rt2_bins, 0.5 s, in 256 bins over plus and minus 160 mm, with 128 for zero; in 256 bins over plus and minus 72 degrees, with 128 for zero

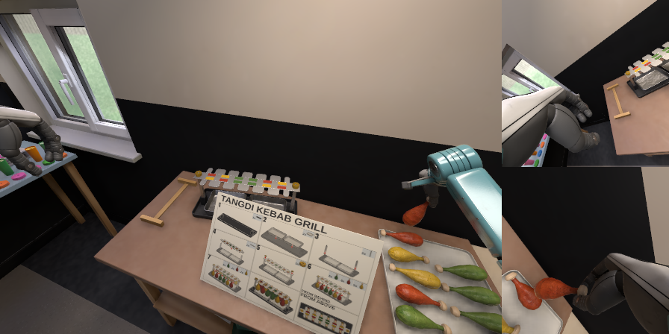R 501 -594 204, -20 -37 -91, 89 -46 -1, 7, tips 16 31 124, 15 62 126, 6 45 63. L 495 367 415, 0 0 -100, -100 1 0, 32, tips 15 -23 124, 24 -70 125, 6 -70 125. Base. Head -6 36. Camera 129 -9 643, 80 -8 -59, -10 -99 0

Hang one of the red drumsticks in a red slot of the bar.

0 128 128 128 128 128 128 255 128 128 128 128 128 128 128 128 128 128 128 128 128 128 128 170 128 128 128 128 128 128 128 128 128 186 234 132 128 128
